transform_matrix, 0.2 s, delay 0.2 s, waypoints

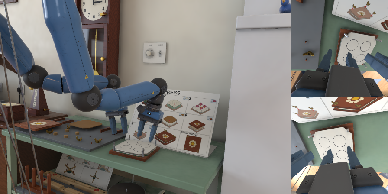R 464 -331 815, -1 21 -98, 7 -98 -21, 47. L 453 -200 816, 2 -21 -98, 7 -98 21, 47. Base. Camera -422 -801 1105, 87 47 -12, 48 -87 5
right matrix: 0.997 0.071 -0.014 0.464 0.072 -0.976 0.208 -0.331 0.001 -0.208 -0.978 0.815; gripper: 0.047
left matrix: 0.997 0.072 0.015 0.453 0.073 -0.975 -0.209 -0.200 0.000 0.210 -0.978 0.816; gripper: 0.047
base: 0.000 0.000 0.000

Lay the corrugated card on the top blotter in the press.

right matrix: 0.997 0.072 -0.013 0.496 0.073 -0.976 0.205 -0.238 0.002 -0.206 -0.979 0.818
left matrix: 0.997 0.069 0.020 0.486 0.072 -0.976 -0.205 -0.111 0.006 0.206 -0.979 0.818
